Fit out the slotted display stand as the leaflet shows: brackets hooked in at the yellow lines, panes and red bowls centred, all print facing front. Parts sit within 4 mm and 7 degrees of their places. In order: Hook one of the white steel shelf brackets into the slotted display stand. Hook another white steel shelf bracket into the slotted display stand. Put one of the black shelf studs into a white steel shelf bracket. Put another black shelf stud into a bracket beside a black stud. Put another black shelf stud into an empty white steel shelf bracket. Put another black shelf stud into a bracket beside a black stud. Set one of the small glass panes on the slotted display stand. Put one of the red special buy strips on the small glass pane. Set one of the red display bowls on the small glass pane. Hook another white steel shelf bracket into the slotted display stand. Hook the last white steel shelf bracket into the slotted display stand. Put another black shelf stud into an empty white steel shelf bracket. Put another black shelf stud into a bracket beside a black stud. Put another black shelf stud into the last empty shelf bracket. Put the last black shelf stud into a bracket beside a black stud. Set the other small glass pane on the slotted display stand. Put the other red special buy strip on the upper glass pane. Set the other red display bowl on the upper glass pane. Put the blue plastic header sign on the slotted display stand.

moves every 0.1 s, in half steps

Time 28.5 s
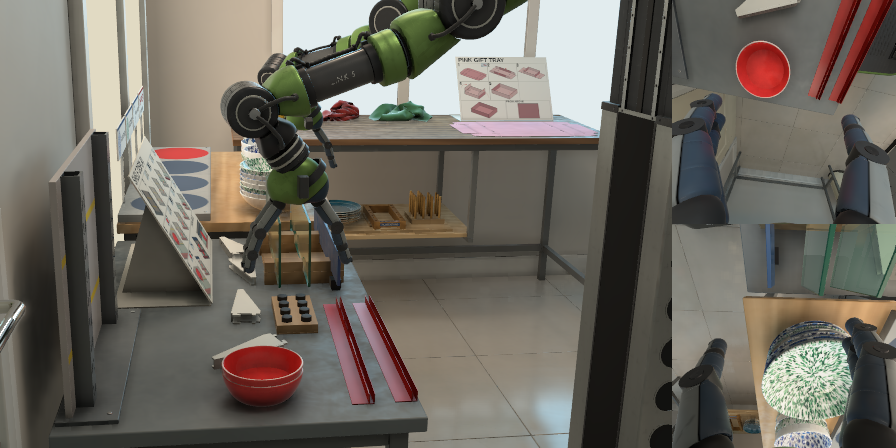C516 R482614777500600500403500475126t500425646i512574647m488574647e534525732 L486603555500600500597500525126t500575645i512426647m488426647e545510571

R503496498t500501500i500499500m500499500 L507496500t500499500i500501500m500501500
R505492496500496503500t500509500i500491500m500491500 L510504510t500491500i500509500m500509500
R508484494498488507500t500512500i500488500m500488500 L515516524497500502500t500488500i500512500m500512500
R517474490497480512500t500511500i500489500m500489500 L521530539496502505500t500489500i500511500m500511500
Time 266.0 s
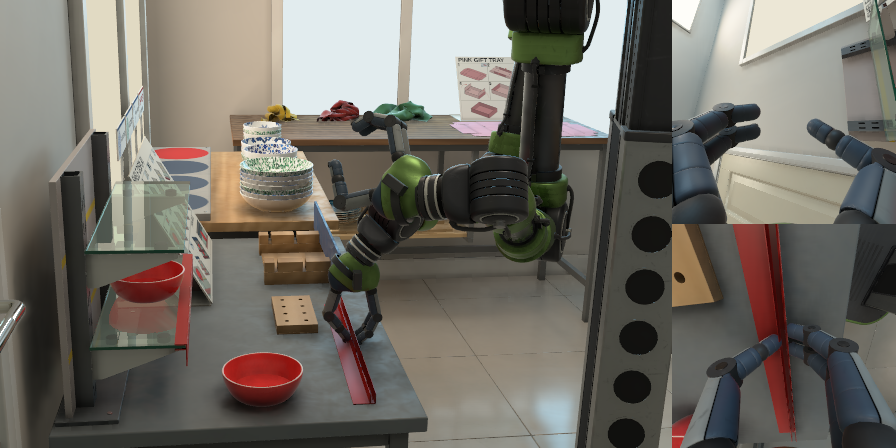C516 R509656607500600501599500512004t500489644i512510646m488510646e586598671 L502558545430459559444583491046t500532630i512469631m488469631e582599587

R500456500
R495430494498500494500
R489416486495504486500
R482408476489506476500
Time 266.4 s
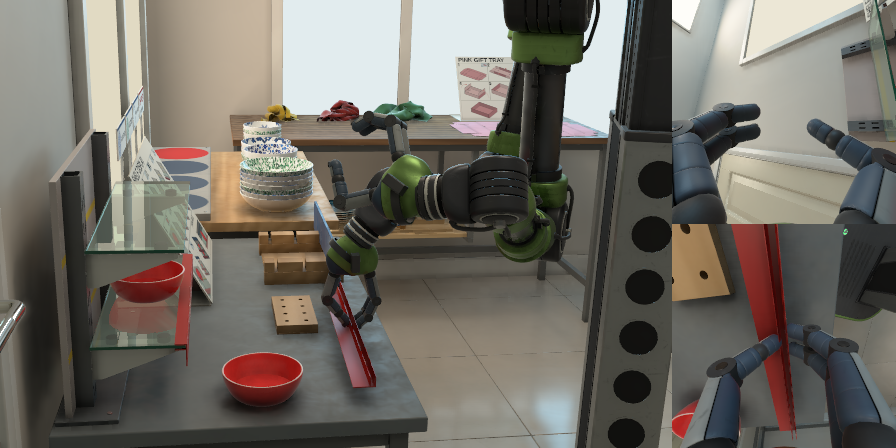C516 R508646606503600499599497511004t500489644i512510646m488510646e584597669 L502558545430459559444583491046t500532630i512469631m488469631e582599587

R475408469485510466500
R471410467482510461500
R469414465482510459500
R471414467481510457500
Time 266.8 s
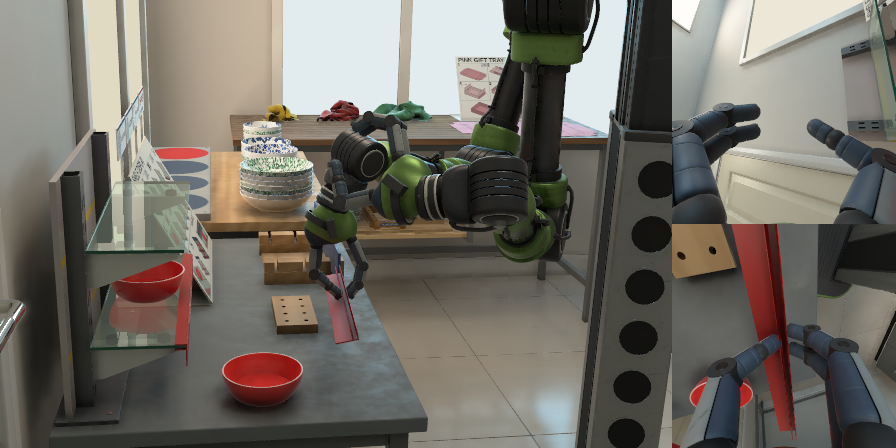C516 R504630600524596489597476507004t500489644i512510646m488510646e572592661 L502558545430459559444583491046t500532630i512469631m488469631e582599587

R471416467481510457500
R472414469479510458500
R472414469480510460500
R473414470480510460500
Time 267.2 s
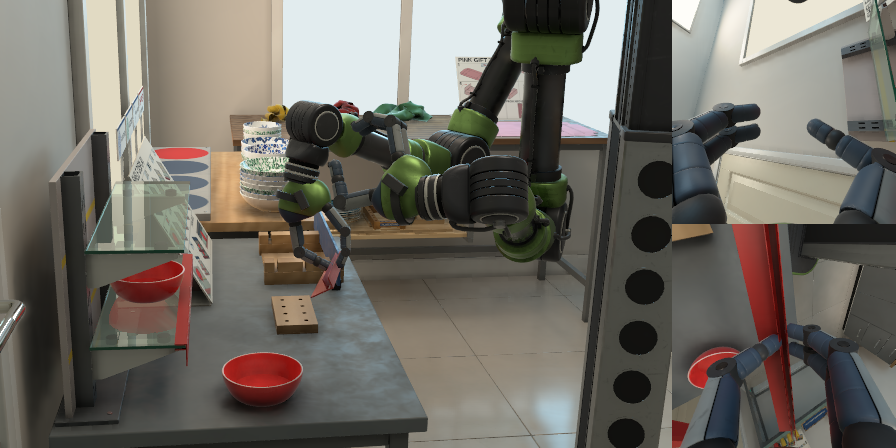C516 R500617594544587478589456505004t500489644i512510646m488510646e557584655 L502558545430459559444583491046t500532630i512469631m488469631e582599587

R475414469479510458500
R477412469479508458500
R482410469479506458500
R486406468479506458500
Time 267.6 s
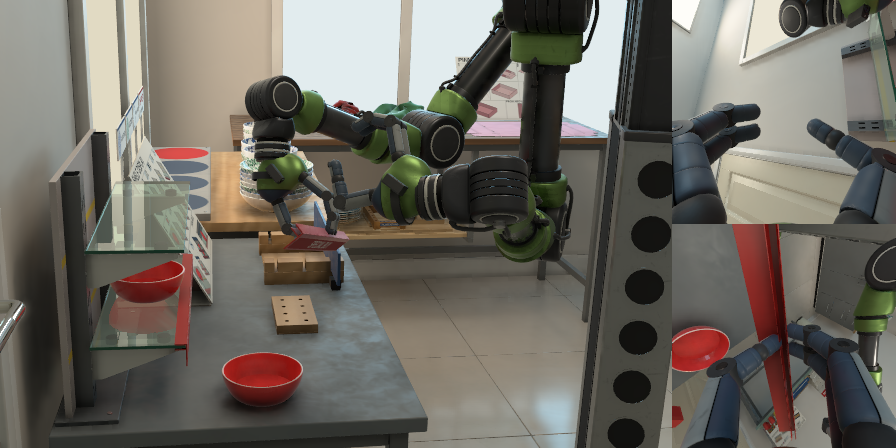C516 R495600587565567464574433508004t500489644i512510646m488510646e544573652 L502558545430459559444583491046t500532630i512469631m488469631e582599588

R491404467479504458500
R493402468478504459500
R497400465478504459500
R498400464478504459500
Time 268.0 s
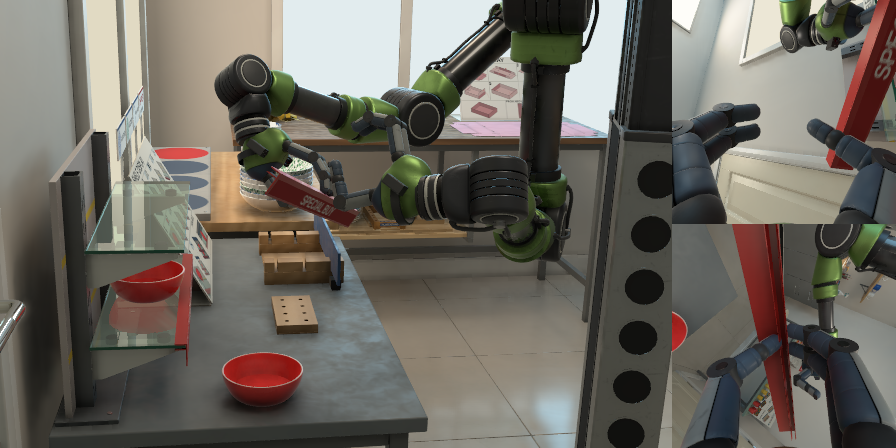C516 R494583581578543455555418516004t500489644i512510646m488510646e534563649 L502558545430459559444583491046t500532630i512469631m488469631e582599588

R498402464478504459500
R502406462479502461500
R510414460480502463500
R525436459484500472500
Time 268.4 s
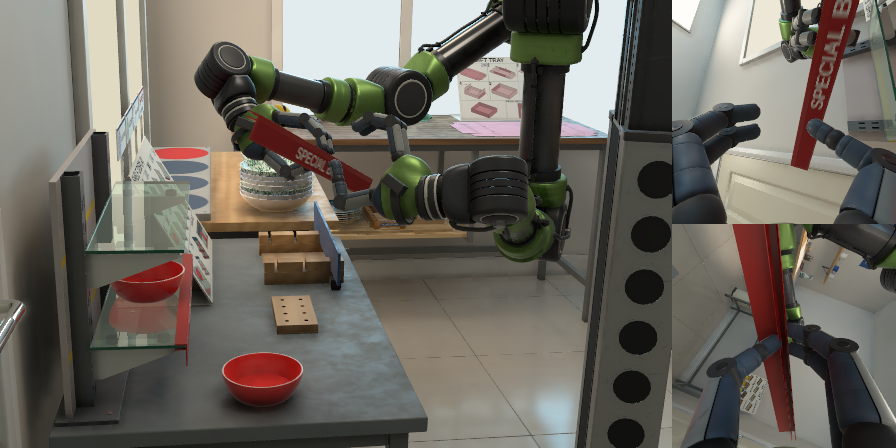C516 R494565573585517450534410527004t500489644i512510646m488510646e528553647 L502558545430459559444583491046t500532630i512469631m488469631e582599588

R539462462490500483500
R547482466496500491500
R549494472
R535500484
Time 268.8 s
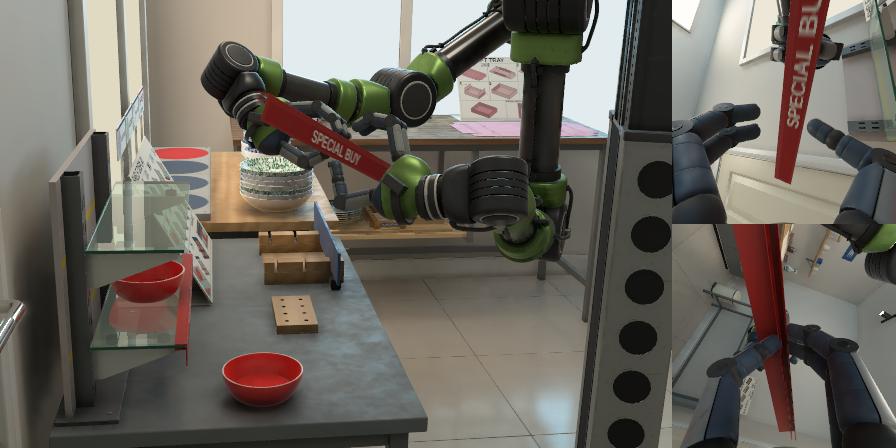C516 R501560567586508449526408530004t500489644i512510646m488510646e531555644 L502558545430459559444583491046t500532630i512469631m488469631e582599588

R520500493
hold
hold
hold
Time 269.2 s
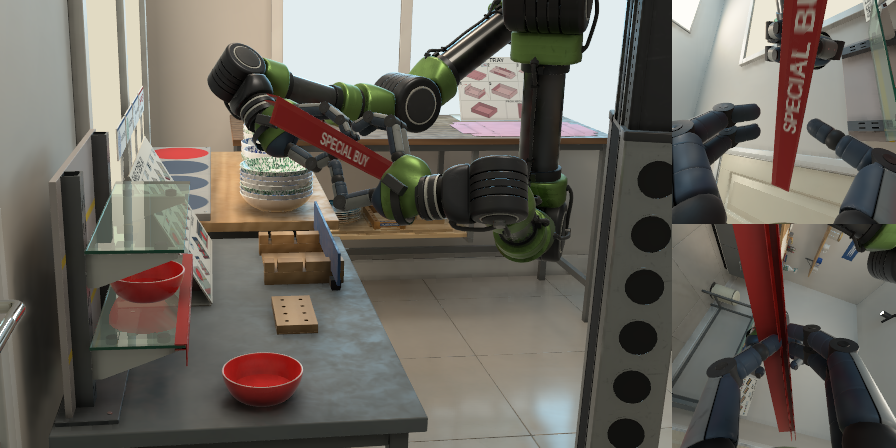C516 R503561566586508449526408530004t500489644i512510646m488510646e532556644 L502558545430459559444583491046t500532630i512469631m488469631e582599588

L491494512499496498500
R504498502498500501500 L477490522496494495500
L469488528497494492500
R502498503 L466488528497496492500
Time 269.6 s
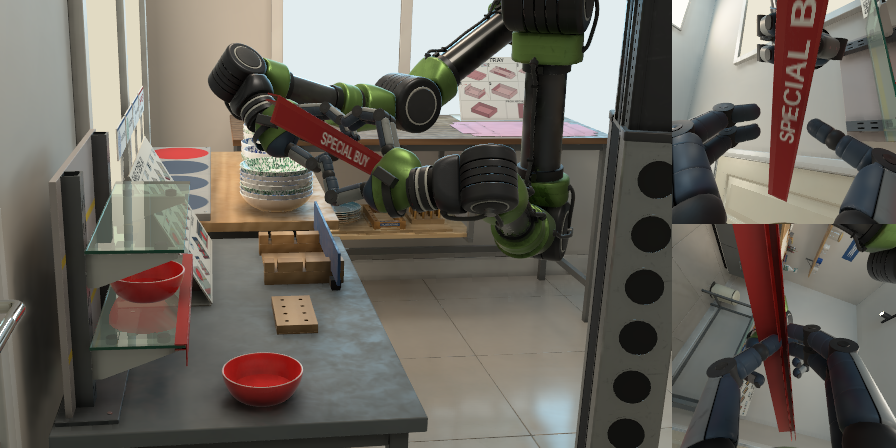C516 R503561566586508449526409531004t500489644i512510646m488510646e532557644 L498557549427462558447584489046t500532630i512469631m488469631e583599588

L469492523
L474494519t500496500i500504500m500504500
L487494512t500495500i500505500m500505500
L496492508t500495500i500505500m500505500
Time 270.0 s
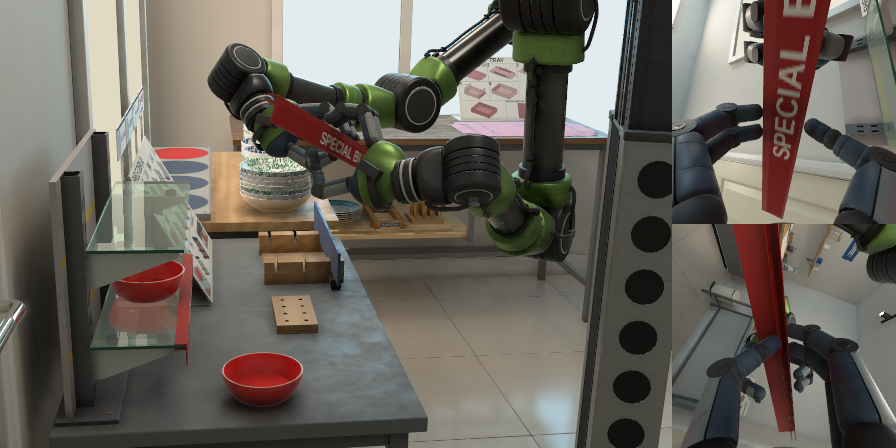C516 R503561565586508449526409531004t500489644i512510646m488510646e532556644 L493556551427464557448585488038t500528630i512473631m488473630e584599588

Rt500517492i500485493m500485493 L504490505t500495500i500505500m500505500
L504490505t500495500i500505500m500505500
L505490504t500495500i500505500m500505500
L504490505t500495500i500505500m500505500
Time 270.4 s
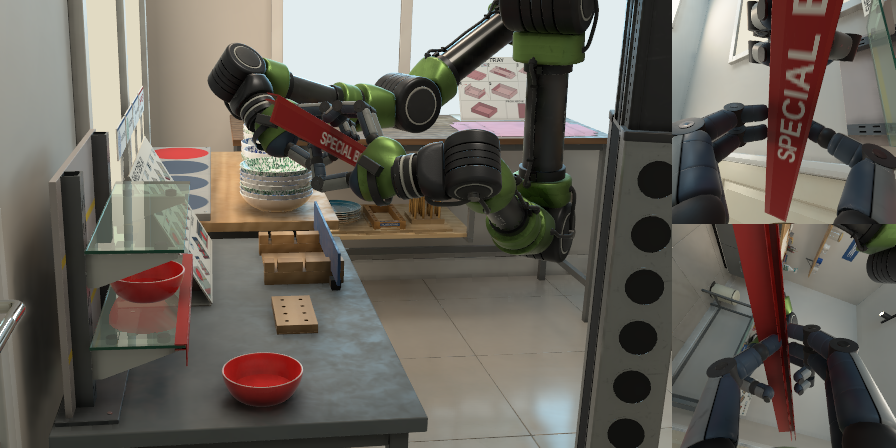C516 R503561566586508449526409531004t500489644i512510646m488510646e532556644 L493554552426464557449585488027t500522630i512478630m488478630e584599588

L505490504t500495500i500505500m500505500
L505490506t500495500i500505500m500505500
Lt500495500i500505500m500505500
Lt500495500i500505500m500505500
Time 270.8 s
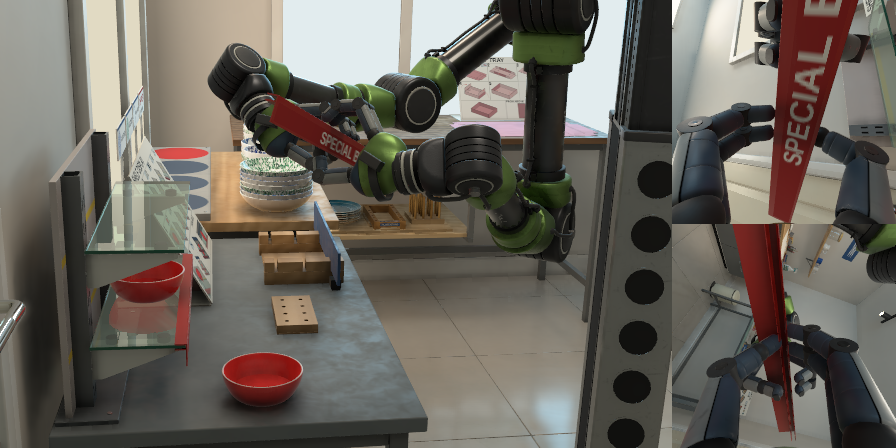C516 R503561566586508449526409531004t500489644i512510646m488510646e532556644 L494553552426464557449585488015t500516630i512484631m488484630e584599587

Lt500495500i500505500m500505500
L503498500t500495500i500505500m500505500
Lt500495500i500505500m500505500
Lt500500499i500502500m500501500
Lt500496497i500502498m500502498
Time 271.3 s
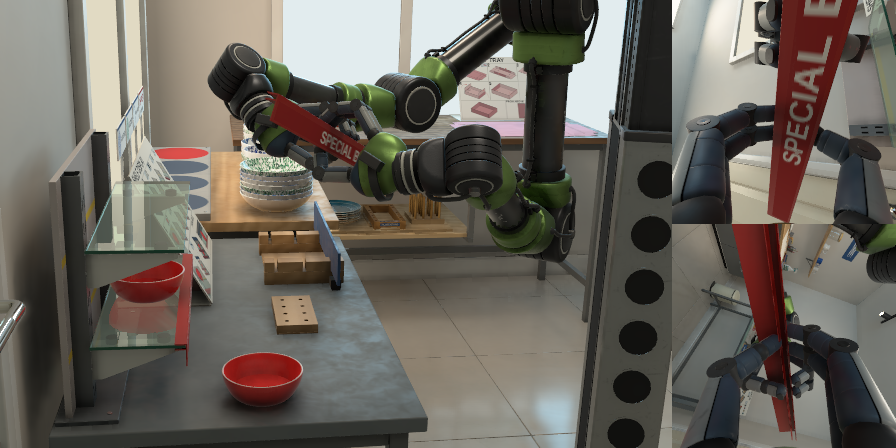C516 R503561565586508449526409531004t500489644i512510646m488510646e532556644 L494553552427464557449585488007t500513630i512488631m488488631e584599587

Rt500513495i500489495m500489495 Lt500492494i500505496m500505496
Rt500504499i500496499m500496499 Lt500489493i500507496m500507496
Rt500499500i500501500m500501500
Rt500498500i500502500m500502500 Lt500491495
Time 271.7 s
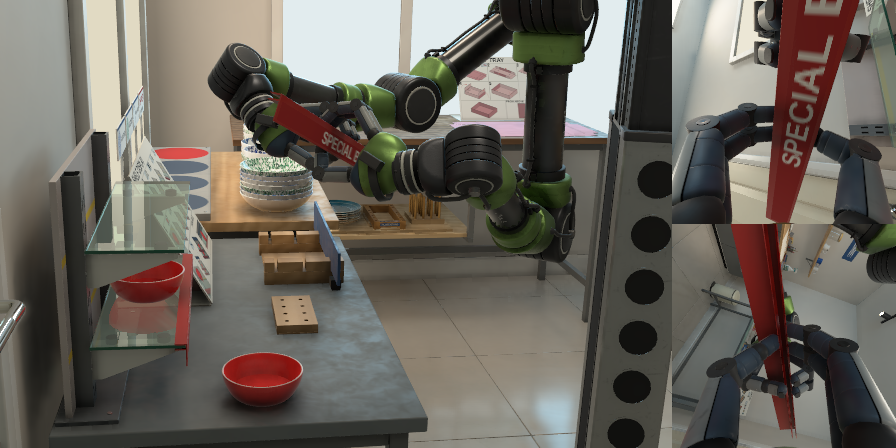C516 R503561565586508449526409531007t500487645i512511646m488511646e532556644 L494553552426464557449585488005t500511628i512489630m488488630e584599587

Rt500497500i500503500m500503500 Lm500507497
Rt500496500i500504500m500504500
Rt500492500i500508500m500508500
hold
Rt500496500i500505500
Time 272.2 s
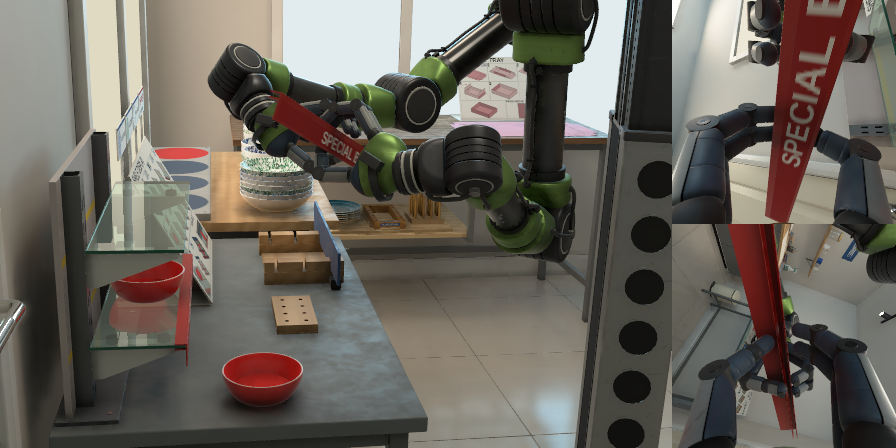C516 R503561566586508449526409531021t500480645i512518646m488518646e532556644 L494553552427464557449585488005t500511628i512489630m488488630e584599587

Rt500499501
R500498503m500502501
R482496513t500500501
R465496526i500501500m500501500
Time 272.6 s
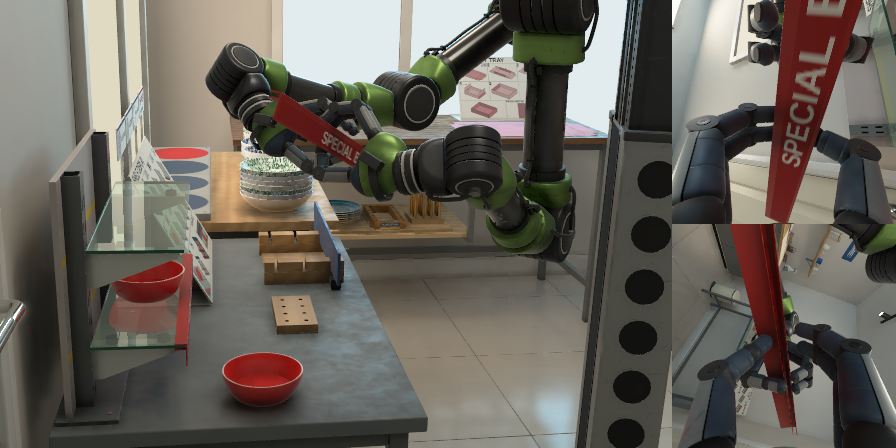C516 R501560566586508449526409531025t500478646i512520646m488521647e531556644 L494553552427464557448585488005t500511628i512489630m488488630e584599587

R451496541500502500500
R449500555500506503500
R463510575499512508500
R484520593498520514500
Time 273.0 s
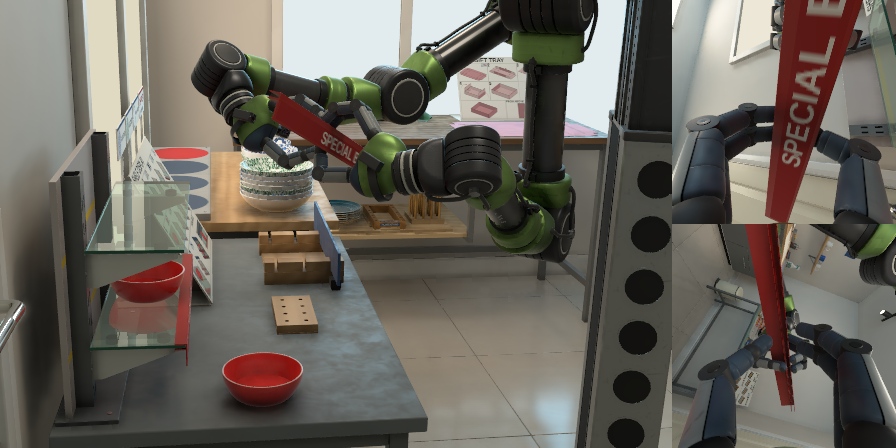C516 R492561576583510445530409530026t500478646i512521646m488521646e527554648 L493553552427464557449585488005t500511628i512489630m488488630e584599587

R508530611497528517500
R525534621497534520500
R537536627497536520500
R542534628499536518500
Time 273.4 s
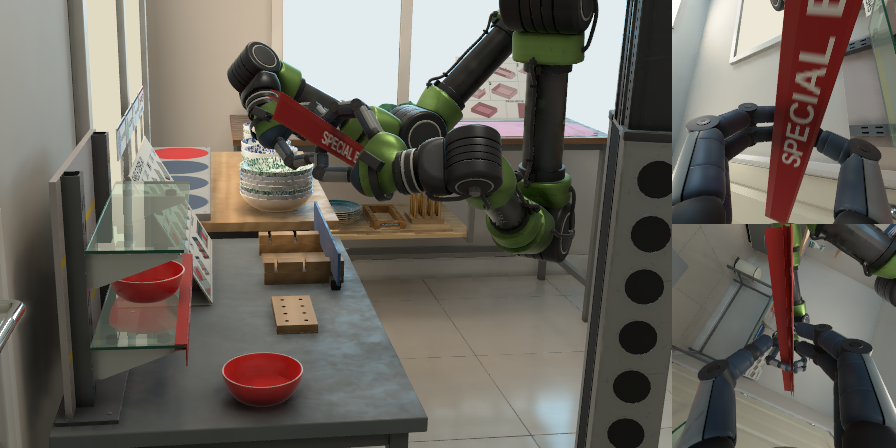C516 R495568597568518429546414523026t500478646i512521646m488521646e539574664 L494553552427464557448585488005t500511628i512489630m488488630e584599587

R544532627499536518500
R545530626501534519500
R547528624501534519500
R548524626503534518500 L500500503500498500500
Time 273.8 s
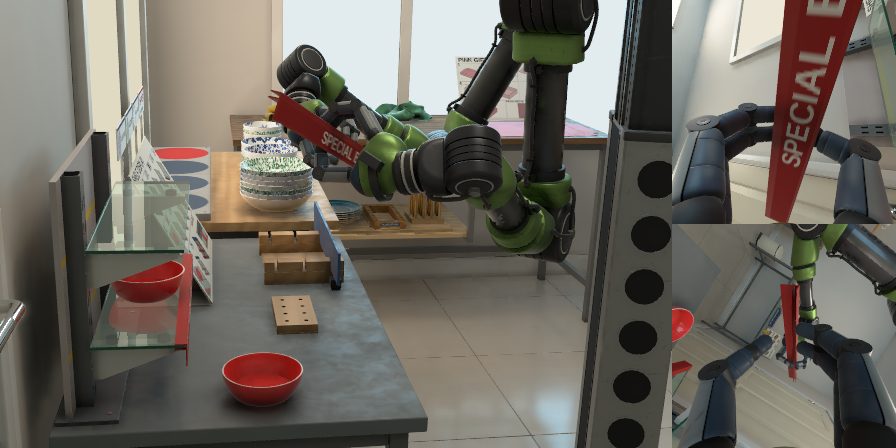C516 R502574619548526416560421510026t500478646i512521646m488521646e557589677 L494553552427464557448585488005t500511628i512489630m488488630e584599587

R550522625503534518500 L486506511503494498500
R550522625505532516500 L464516519506488495500
R551520624506532515500 L437530529511478492500
R551520624506532515500 L414542539514472489500
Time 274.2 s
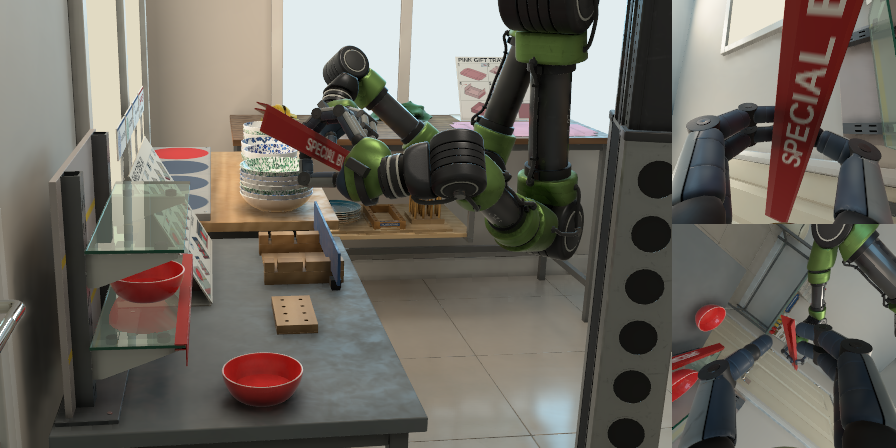C516 R510577641527532409568427494026t500478646i512521646m488521646e575597686 L485557555421463549452587488005t500511628i512489630m488488630e587598590

R553518625508532514500 L402552545518466487500
R554518624508532514500 L400558549518464487500t500492496m500508496
R555516621509532513500 L405564550519462489500
R555514621509534513500 L411568551518462491500
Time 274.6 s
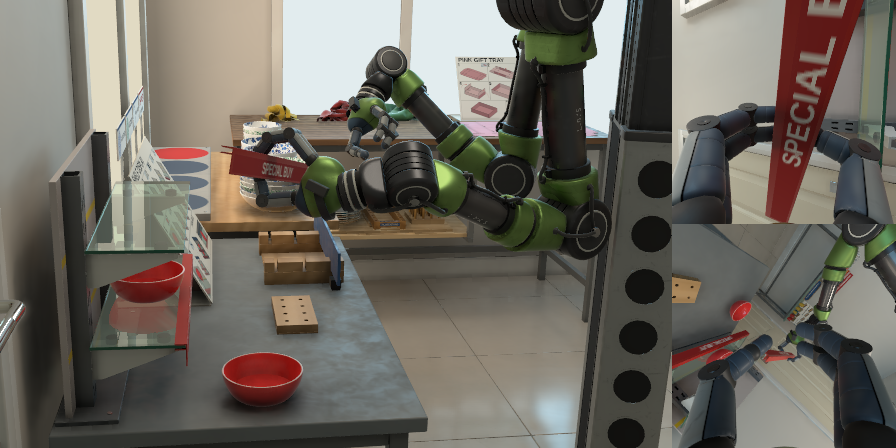C516 R519581663505538408571434476026t500478646i512521646m488521646e592599687 L467567563410465527461591488005t500511629i512489630m488489630e596597588

R555514621511534514500 L426574555521462495500
R555514621511534514500 L440580557520462497500
R555514621512534513500 L456582555518466501500
R556514620511534512500 L464580549518470504500
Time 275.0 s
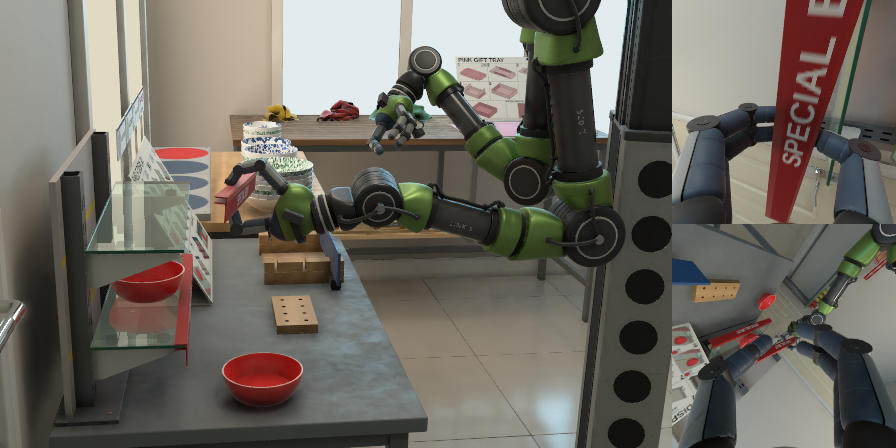C516 R528583684481543412569442457026t500478646i512521646m488521646e603600682 L456581572407464503464593491005t500511629i512489630m488489630e600597580

R556512620511534512500 L466574542516476505500
R556512620513534511500 L465568536515480507500
R559510620513534511500 L463548525511486504500
R562508618514534509500 L465530513507492502500
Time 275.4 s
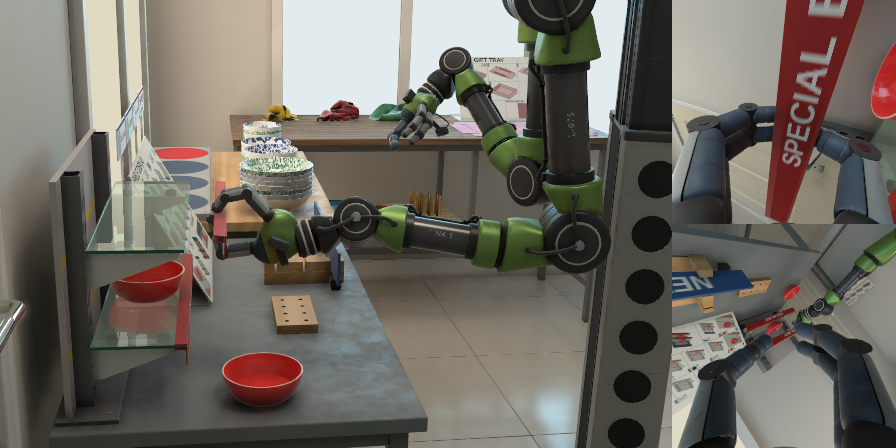C516 R537585706460547421562450439026t500478646i512521646m488521646e605599677 L450592577408461489462592494005t500511629i512489630m488489630e594598575

R568504616514536509500 L467514502
R572498614516536508500 L470506497
R576496613518538507500 L480502497
R576494610518538507500
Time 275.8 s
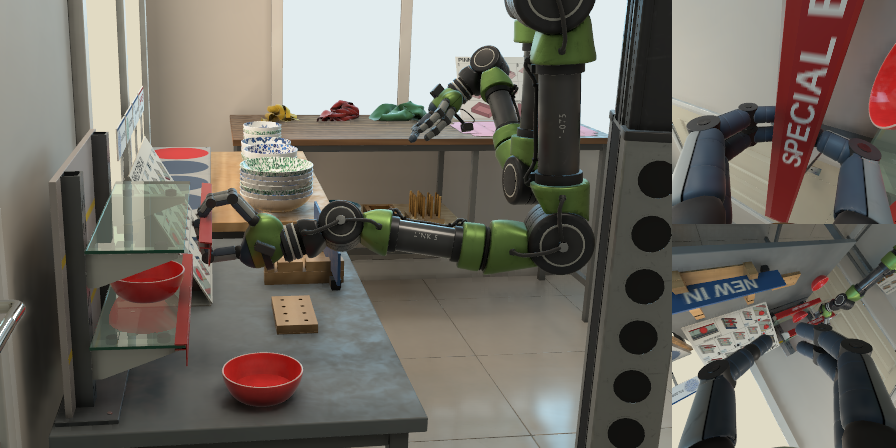C516 R549585726441551437548459422026t500478646i512521646m488521646e601599678 L445594577409461488462592495005t500511629i512489630m488489630e588599576

R578494609518538507500
R574492604518536507500
R564494587514530505500
R549494566512522503500
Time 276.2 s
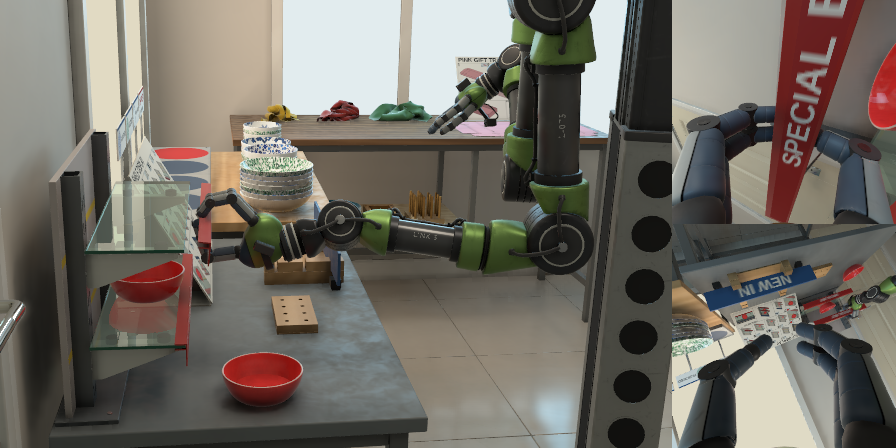C516 R561584743428553456532468411026t500478646i512521646m488521646e600600683 L445594577408462488462592495005t500511629i512489630m488489630e588599576

R530498540
hold
hold
R503498500
hold
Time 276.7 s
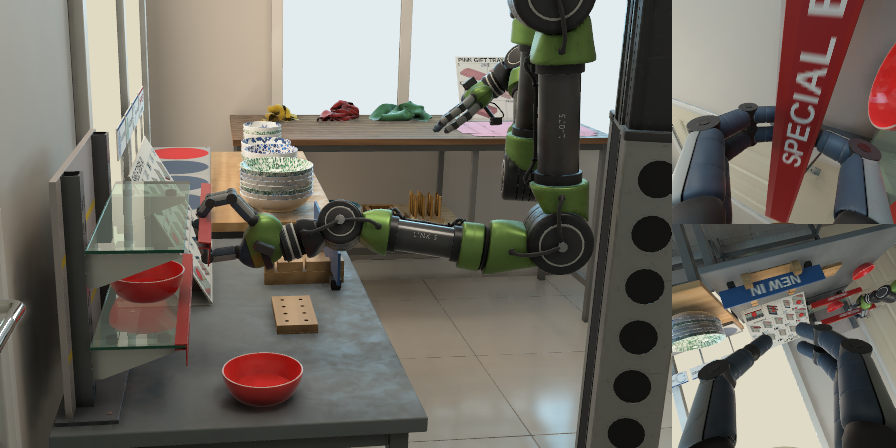C516 R563584747426554459529471409026t500478646i512521646m488521646e600600685 L444594577408462488462592495005t500511629i512489630m488489630e588599576

hold
hold
R500500497 L502500496
R502500496
hold
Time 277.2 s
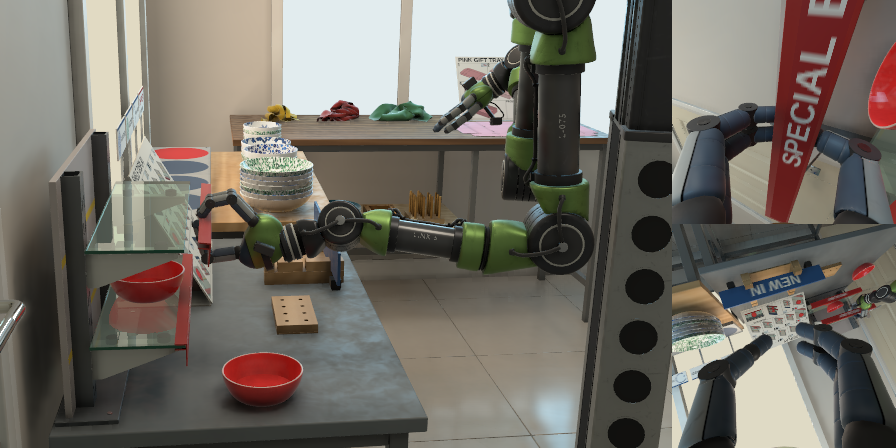C516 R563584747426554459529471409026t500478646i512521646m488521646e600600685 L445594577408462488462592495005t500511629i512489630m488489630e588599576

hold
hold
L498500497502498499500
L493500498504498495500
L492500499505498494500
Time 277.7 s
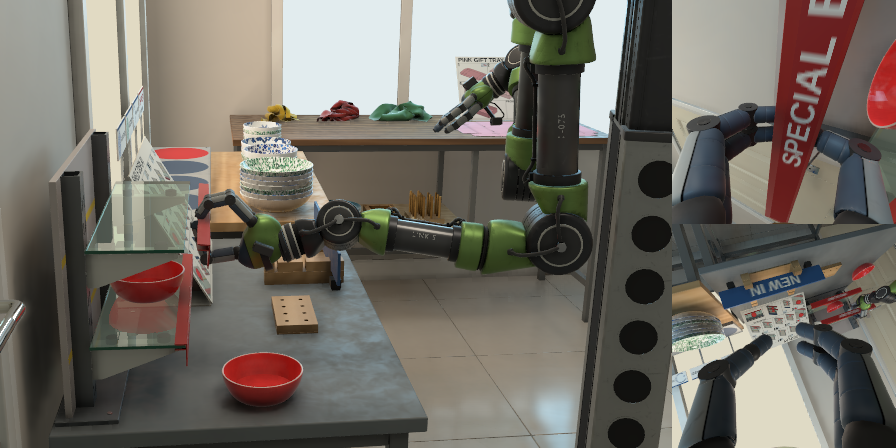C516 R563584747426554459529471409026t500478646i512521646m488521646e600600685 L444594577408463487464593496005t500511629i512489630m488489630e588599576

L492500499505500494500
L490500497505500494500
L488500497
L485498496502500496500
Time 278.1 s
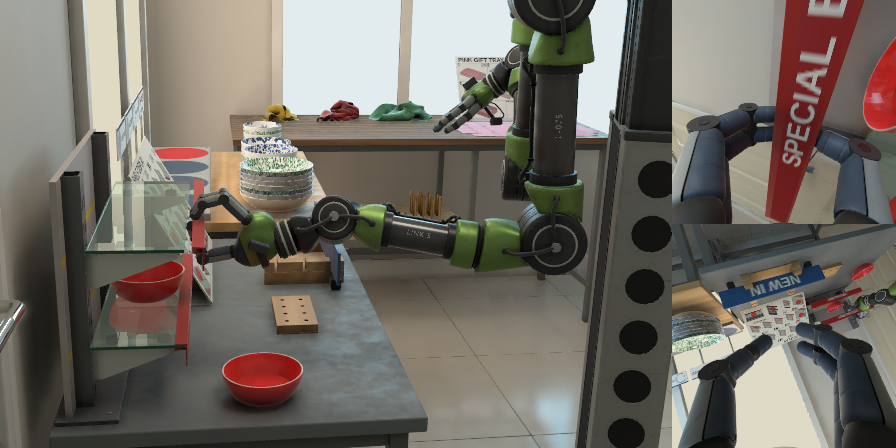C516 R563584747426554459529471409026t500478646i512521646m488521646e600600685 L442595576407467486467594498005t500511629i512489630m488489630e586599576

L485500496
L484498495502500499500
L483498497
L485498496
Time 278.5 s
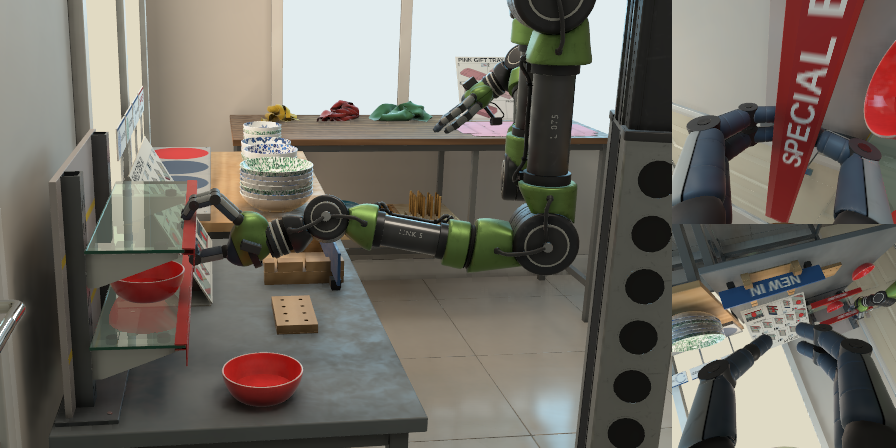C516 R563584747426554459529471409026t500478646i512521646m488521646e600600685 L438595576407467486467594498005t500511629i512489630m488489630e583600577

L485498496
L486498495
L488498497
L492498499
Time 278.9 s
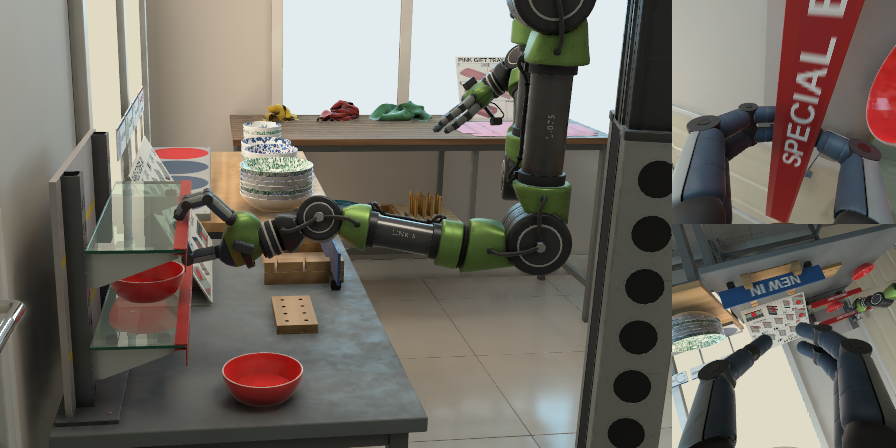C516 R563584747426554459529471409026t500478646i512521646m488521646e600600685 L436595575407467486467594498005t500511629i512489630m488489630e580600577

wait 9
Lt500493496i500506497m500507496
Lt500497499i500503499m500503499
Lt500501500i500499500m500499500
Lt500502500i500498500m500498500
Lt500503500i500497500m500497500
Lt500504500i500496500m500496500
